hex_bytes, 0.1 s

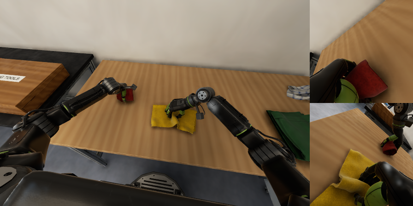R 110 572 354, -3 100 1, -98 -3 19, 26, tips 16 30 123, 21 69 125, 4 72 125, -12 72 122, -28 74 109. L -191 573 506, 0 100 1, 2 1 -100, 56, tips 15 -15 125, 21 -86 125, 4 -86 125, -13 -87 122, -28 -88 109. Base. Head 9 52. Camera 1390, 0 78 62, 100 0 0

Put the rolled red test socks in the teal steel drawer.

8008008008008008008297FC7D87FF800819803800800800800800800800800800800800800800800800357800800800800800800800800800800800800800800800800800800800800
